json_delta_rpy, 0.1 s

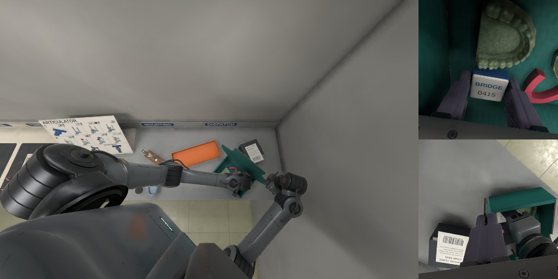R 436 -157 185, 0 10 -100, -100 1 0, 2. L 406 -60 19, 28 -1 -96, 2 100 0, 47. Base. Camera 200 37 952, 26 23 -94, 67 -74 0

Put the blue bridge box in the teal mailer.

{"right": {"grip": 0.03}, "left": {"position": {"x": 0.0, "y": 0.0, "z": 0.8}, "grip": 0.60}}
